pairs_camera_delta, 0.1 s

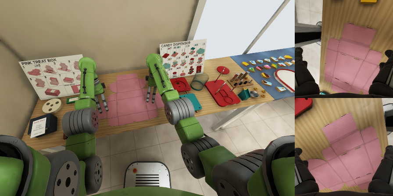R 42 -49 804, 1 60 80, -22 78 -59, 126, tips 18 -101 127, 18 102 129, -18 102 129, -18 -101 130. L -294 28 733, 6 76 65, -40 -58 71, 126, tips 18 100 127, 18 -101 130, -18 -101 130, -18 101 130. Base. Head 0 55. Camera 1602, 0 -57 -82

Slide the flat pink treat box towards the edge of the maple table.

R: position x=-1 y=+12 z=+17 rotation rx=-0.1 ry=+0.0 rz=+0.0 thumb thumb_x=+0 thumb_y=+7 thumb_z=+5 index index_x=+0 index_y=-7 index_z=+4 middle middle_x=+0 middle_y=-7 middle_z=+4 ring ring_x=+0 ring_y=+7 ring_z=+4 | L: position x=-3 y=+12 z=+17 thumb thumb_x=+0 thumb_y=+1 thumb_z=-1 index index_x=+0 index_y=-1 index_z=-1 middle middle_x=+0 middle_y=-1 middle_z=-1 ring ring_x=+0 ring_y=+1 ring_z=-1 | base forward=+0 left=+0 turn_left=+0.0
